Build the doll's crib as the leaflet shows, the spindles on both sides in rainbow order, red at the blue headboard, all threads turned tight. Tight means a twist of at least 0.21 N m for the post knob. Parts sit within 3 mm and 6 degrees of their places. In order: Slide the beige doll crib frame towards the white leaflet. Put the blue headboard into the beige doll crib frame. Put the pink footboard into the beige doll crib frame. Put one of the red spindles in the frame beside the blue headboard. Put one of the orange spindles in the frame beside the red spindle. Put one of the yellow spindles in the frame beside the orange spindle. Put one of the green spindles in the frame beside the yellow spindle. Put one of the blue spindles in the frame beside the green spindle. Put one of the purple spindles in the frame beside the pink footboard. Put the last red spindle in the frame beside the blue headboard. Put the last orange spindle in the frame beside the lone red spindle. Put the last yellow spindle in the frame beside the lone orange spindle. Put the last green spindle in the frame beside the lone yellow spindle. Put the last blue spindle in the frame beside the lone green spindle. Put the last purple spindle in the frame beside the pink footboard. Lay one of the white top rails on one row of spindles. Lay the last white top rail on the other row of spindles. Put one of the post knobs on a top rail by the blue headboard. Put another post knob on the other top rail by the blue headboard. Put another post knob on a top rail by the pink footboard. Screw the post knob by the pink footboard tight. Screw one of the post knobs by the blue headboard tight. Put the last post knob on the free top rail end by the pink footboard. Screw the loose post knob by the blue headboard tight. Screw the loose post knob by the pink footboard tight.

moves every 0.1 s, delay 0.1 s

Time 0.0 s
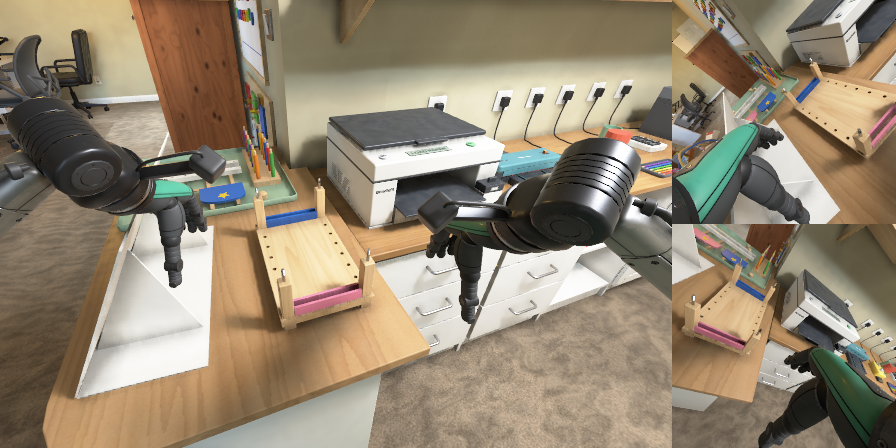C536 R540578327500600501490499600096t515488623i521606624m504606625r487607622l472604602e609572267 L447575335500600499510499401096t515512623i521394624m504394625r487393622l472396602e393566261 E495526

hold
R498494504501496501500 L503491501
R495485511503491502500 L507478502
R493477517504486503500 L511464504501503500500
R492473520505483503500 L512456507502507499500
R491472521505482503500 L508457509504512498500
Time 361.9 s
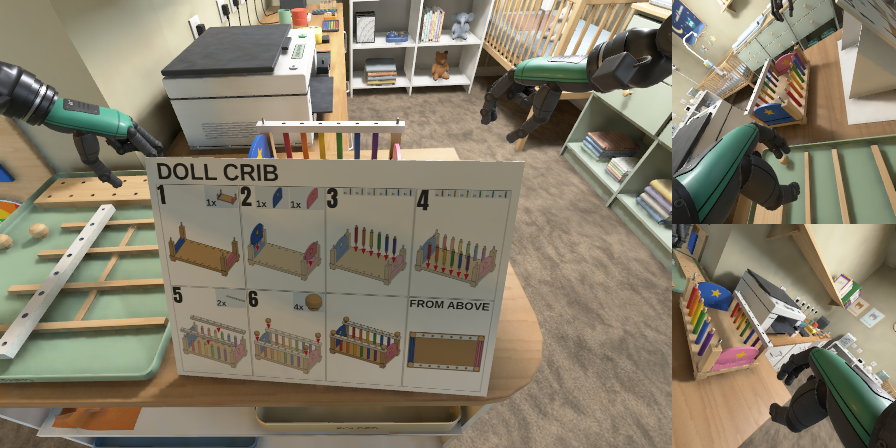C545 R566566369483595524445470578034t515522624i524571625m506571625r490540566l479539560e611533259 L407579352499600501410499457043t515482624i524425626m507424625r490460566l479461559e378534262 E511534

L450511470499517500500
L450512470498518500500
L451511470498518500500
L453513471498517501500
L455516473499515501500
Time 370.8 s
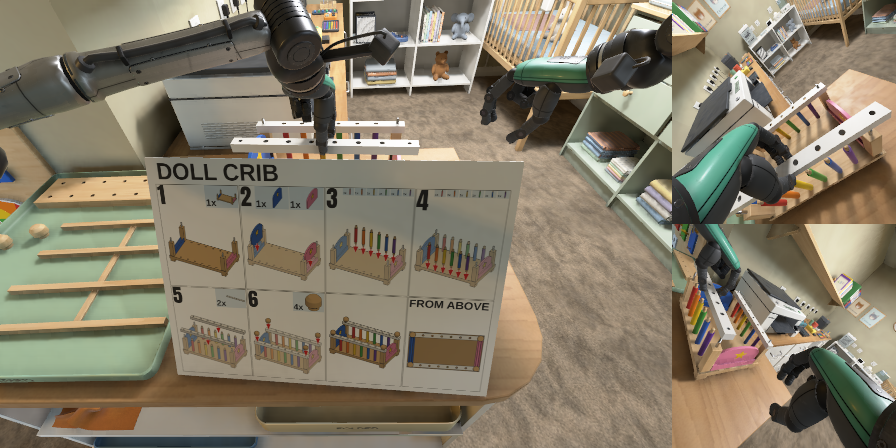C545 R566566369483596524445470578034t515522624i524571625m506571625r490540566l479539560e611533259 L492572366499600500493500400016t514470624i523439626m506439625r490457556l478458551e416529300 E511534

L499501499
L500500500
L500500500
hold
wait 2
L497503499500499500500
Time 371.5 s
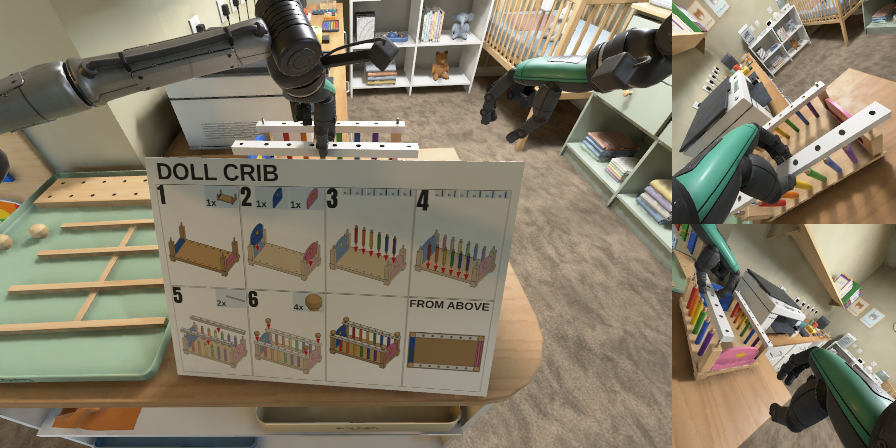C545 R566566369483596524445470578034t515522624i524571625m506571625r490540566l479539560e611533259 L492573366499600500493500400016t514470624i523439626m506439625r490457556l478458551e416529300 E511534

L495506498500498500500
L495506498
hold
L500499500
hold
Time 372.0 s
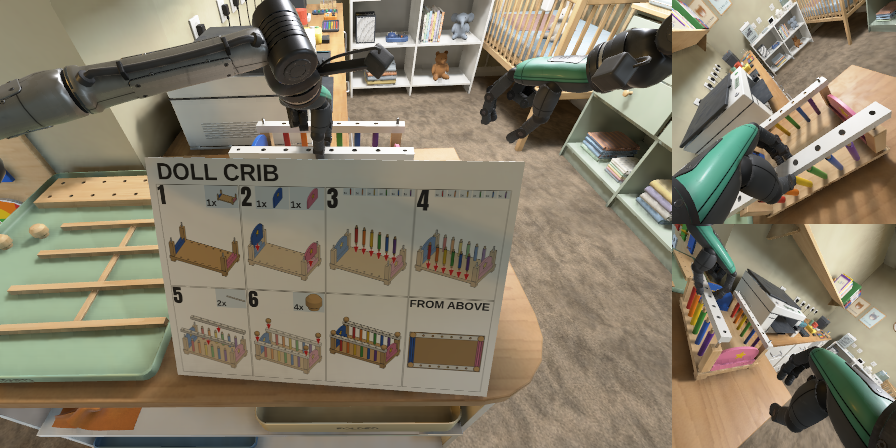C545 R566566369483596524445470578034t515522624i524571625m506571625r490540566l479539560e611533259 L491575366500600500495499400016t514470624i523439626m506439625r490457556l478458551e414530300 E511534

hold
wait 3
L501501500
L501502500
L500503500
L500503499
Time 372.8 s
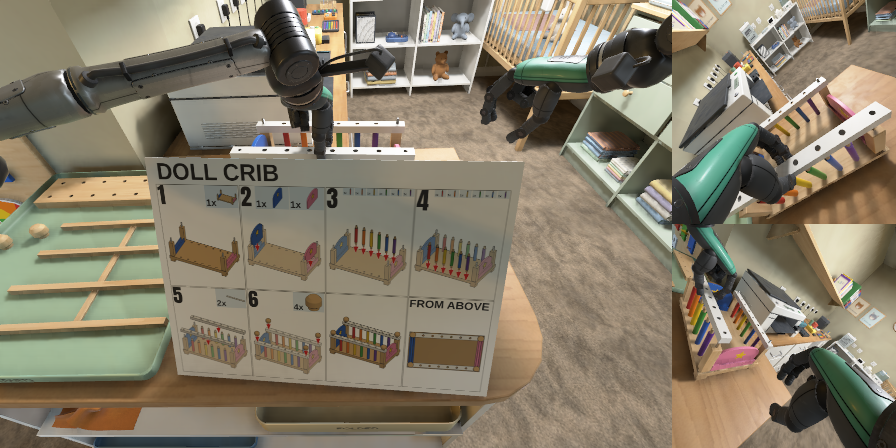C545 R566566369483596524445470578034t515522624i524571625m506571625r490540566l479539560e611533259 L491575366499600500495500400016t514470624i523439626m506439625r490457556l478458551e415531300 E511534

L500504499
L500504499
L500504500
L500503500
L500502500
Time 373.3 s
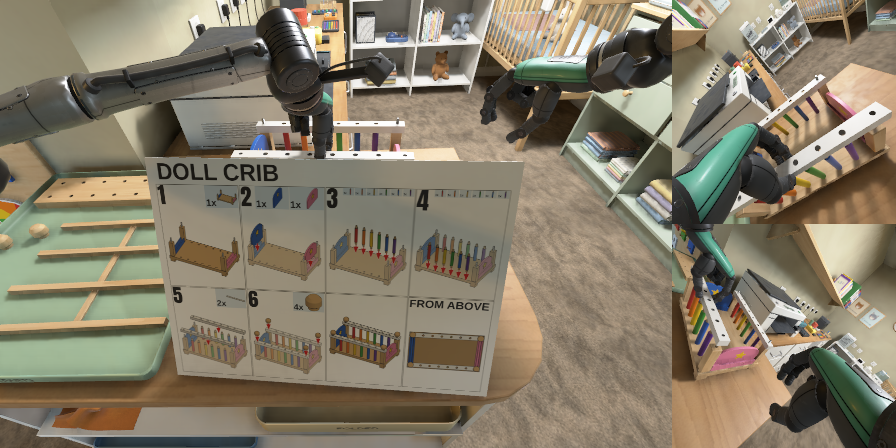C545 R566566369483596524445470578034t515522624i524571625m506571625r490540566l479539560e611533259 L491577366499600500495500400016t514470624i523440626m506439625r490457556l478458551e415532300 E511534

hold
hold
hold
L500504499
L500507499
L499509500
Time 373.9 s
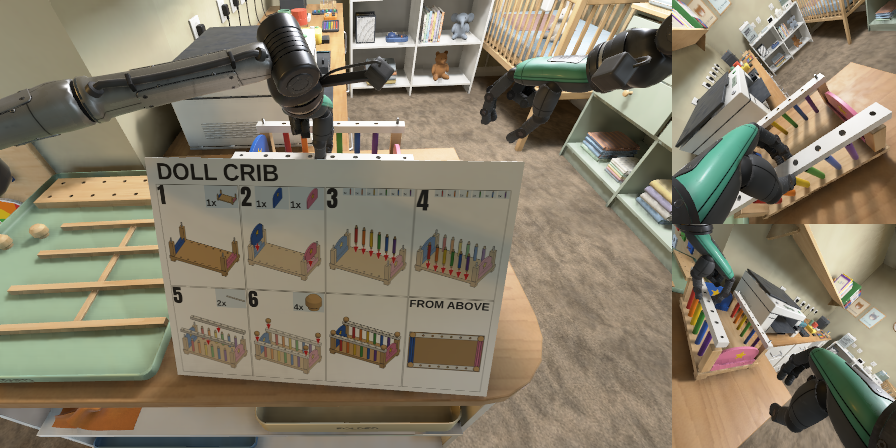C545 R566565369483595524445470578034t515522624i524571625m506571625r490540566l479539560e611533259 L491579366500600500495500400016t514470624i523439626m506439625r490457556l478458551e415532300 E511534

L500507500
L500506500
L500506499
L500506499
L500505500
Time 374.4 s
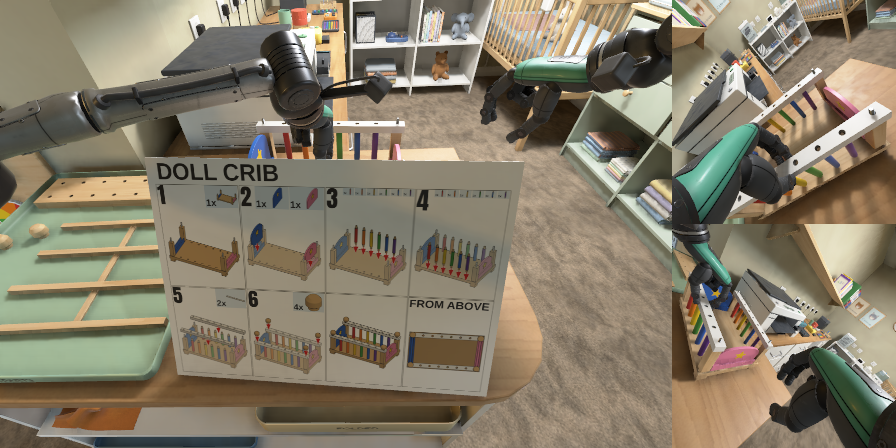C545 R566566369483596524445470578034t515522624i524571625m506571625r490540566l479539560e611533259 L491583366500600500495499400016t514470624i523440626m506439625r490457556l478458551e414534300 E511534

L500503500
L500504500
L500504500500500500500
L500505500
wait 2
Lt502484496i499509497m500507497
Lt500501500i500501500m500501500
Li500499500m500499500
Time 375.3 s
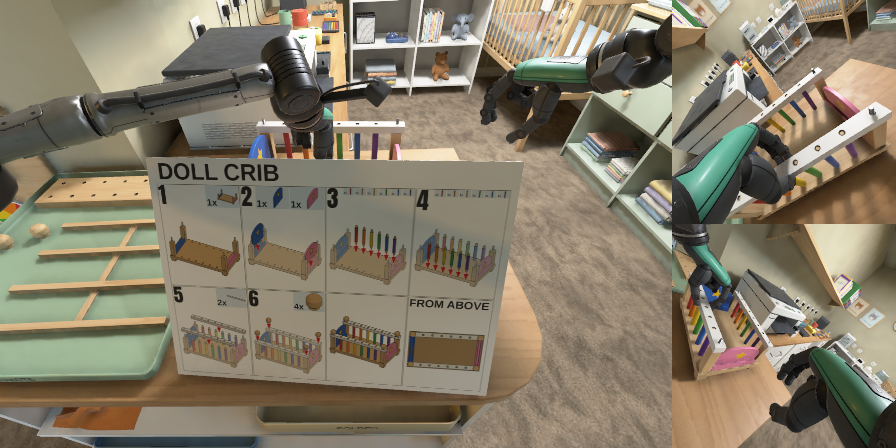C545 R566565369483595524445470578034t515522624i524571625m506571625r490540566l479539560e611533259 L491583366500600500495500400017t514471624i523439626m506439625r490457556l478458551e414534300 E511534

Lt500501500i500498500m500498500
L500500499t500501500i500498500m500498500
Lt500502500i500497500m500497500
Lt501507499i500491499m500492500r500502504l500501503
Lt501506500i500491499m500492500
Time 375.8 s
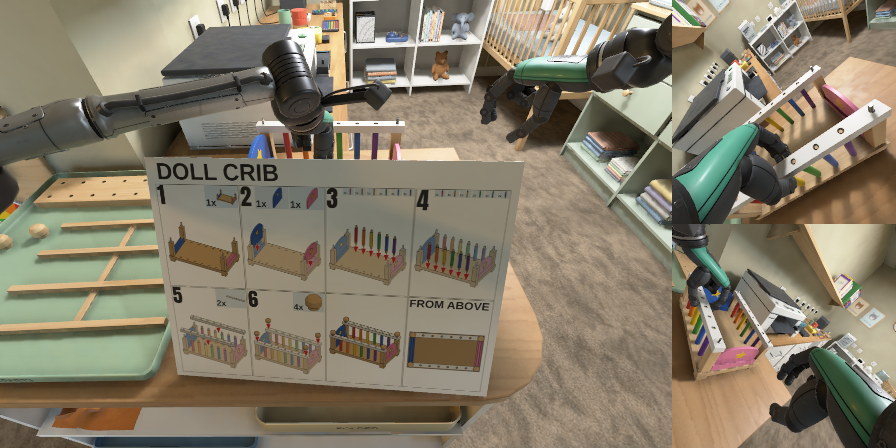C545 R566565369483595524445470578034t515522624i524571625m506571625r490540566l479539560e611533259 L491584366500600500495500400024t514474624i523436626m506435625r490457556l478458551e414535300 E511534

Lt501503500r500502507l501502506
Lr500500504l501501503
Li501500500r500500503l500500503
Lr500500502l500500502
hold
Lr500500502
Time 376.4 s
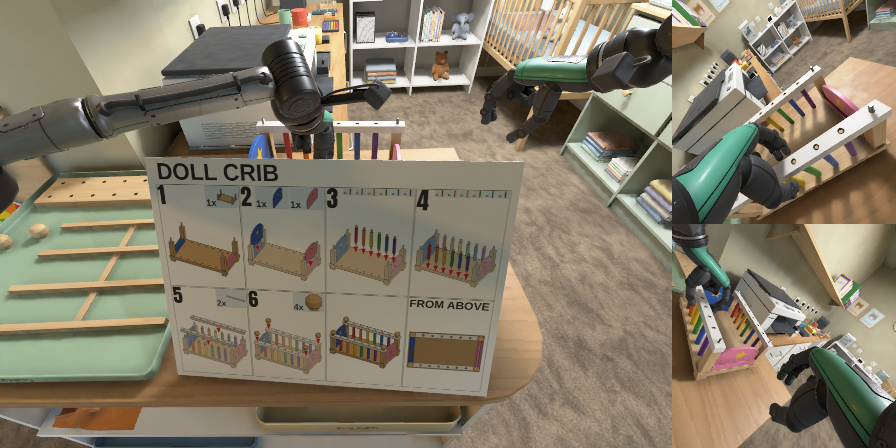C545 R566565369483595524445470578034t515522624i524571625m506571625r490540566l479539560e611533259 L491584366500600500495500400036t515479624i524428625m506428625r490459564l478460558e414534300 E511534

L498488500l501500501
L495468499r500501501e497484498
L482460498r500501501
L463473495500498500500l500501501
L447489494
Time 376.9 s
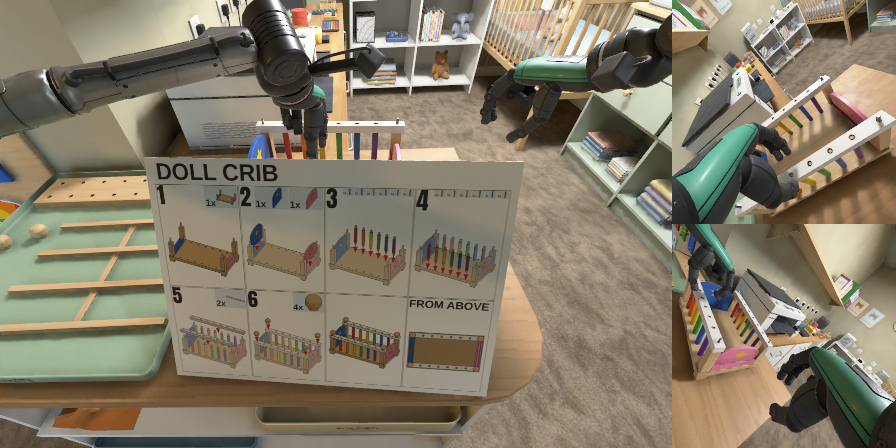C545 R566565369483595524445470578034t515522624i524571625m506571625r490540566l479539560e610533259 L484572365500600500496500400036t515479624i524428625m506428625r490460566l479461559e409530297 E511534

L442495494500498500500
L442496494500498500500
L443496494500498500500
L443496494499498500500e469499468
L443498494499498500500
